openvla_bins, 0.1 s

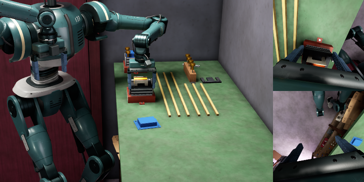R -320 -69 1616, 0 92 39, 72 -27 64, 110. L 24 -24 1948, 0 92 39, -100 2 -6, 96. Base. Camera 1623, 0 -92 -39

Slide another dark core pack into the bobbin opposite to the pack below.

128 128 128 128 128 128 255 128 128 129 128 128 128 191 128 128 128
